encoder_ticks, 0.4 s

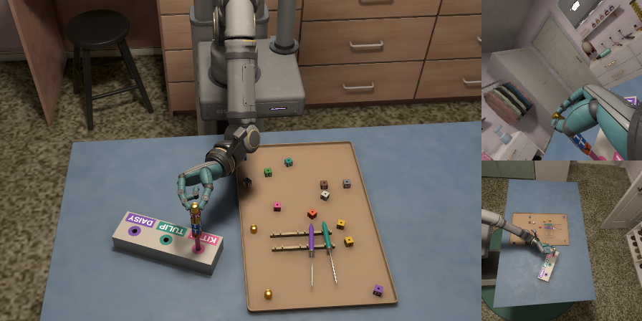R joints 0 37 -1 105 44 -58 64, 651 -118 1017, 100 -1 -3, -1 -100 1, 3, tips 11 28 104, 13 51 105, 6 37 55. Torso joints 514. Base. Camera 1356 -87 1852, -70 6 -71, 8 100 0
2053,2465,2033,3238,2545,1388,2773,3,11,28,104,13,51,105,6,37,55,514,0,0,2048

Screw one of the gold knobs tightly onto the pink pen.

1963,2635,2070,2922,2988,1140,2470,0,16,36,102,14,42,102,6,38,53,515,0,0,2048
